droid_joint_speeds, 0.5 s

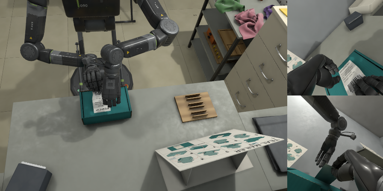R joints 37 22 -76 103 -78 -71 103, 510 -1 921, 96 15 -23, 24 -6 97, 0, tips 15 43 123, 20 53 126, 4 55 125, -13 49 121, -27 52 109. L joints 85 21 -76 87 54 -80 54, 579 34 931, -7 1 -100, -98 17 7, 10, tips 15 -34 125, 21 -60 125, 4 -59 125, -12 -60 122, -27 -62 109. Torso joints 256. Base. Camera 1074 31 1800, -49 16 -86, 16 98 9

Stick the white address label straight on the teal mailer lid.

[-0.06, 0.01, 0.10, 0.18, 0.49, 0.05, -0.31, 1.00, 0.000, 0.000, 0.000, 0.000, 0.000, 0.000, 0.000, 0.000, 0.000, 0.000, 0.000, 0.000, 0.000, 0.000, 0.000, -0.04, -0.15, -0.10, -0.10, -0.08, 0.07, 0.10, 0.90, 0.000, 0.000, 0.000, 0.000, 0.000, 0.000, 0.000, 0.000, 0.000, 0.000, 0.000, 0.000, 0.000, 0.000, 0.000, 0.000, 0.000, 0.000, 0.000]
